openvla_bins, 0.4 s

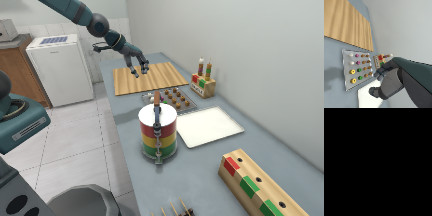R -94 -152 728, 32 88 34, 61 -47 64, 29, tips 15 25 124, 24 69 125, 6 69 125. Base. Camera 1382, -2 -81 -58

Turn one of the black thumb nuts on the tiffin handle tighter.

128 128 128 128 128 128 78 128 128 128 128 128 128 128 128 128 70 131 105
